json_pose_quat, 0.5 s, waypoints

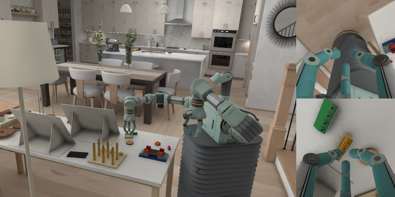R 562 -378 66, 0 0 -100, 9 100 0, 18, tips 0 -17 147, 15 9 147, -15 9 147. L 330 269 343, 0 0 -100, 87 -48 0, 24, tips 0 19 147, 18 -10 147, -18 -10 147. Base. Camera 799 1227 833, -22 -93 -29, -98 21 5
{"right": {"position": [0.562, -0.378, 0.066], "rotation": [0.001, -0.046, -0.999, 0.002], "gripper": 0.018, "thumb": [0.000, -0.017, 0.147], "index": [0.015, 0.009, 0.147], "middle": [-0.015, 0.009, 0.147]}, "left": {"position": [0.330, 0.269, 0.343], "rotation": [0.001, 0.861, 0.508, -0.002], "gripper": 0.024, "thumb": [0.000, 0.019, 0.147], "index": [0.018, -0.010, 0.147], "middle": [-0.018, -0.010, 0.147]}, "base": [0.000, 0.000, 0.000]}

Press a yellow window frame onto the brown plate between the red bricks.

{"right": {"position": [0.563, -0.378, 0.055], "rotation": [0.001, -0.045, -0.999, -0.002], "gripper": 0.016, "thumb": [0.000, -0.015, 0.147], "index": [0.012, 0.007, 0.147], "middle": [-0.012, 0.007, 0.147]}, "left": {"position": [0.330, 0.270, 0.342], "rotation": [-0.003, 0.862, 0.506, -0.005], "gripper": 0.025}}
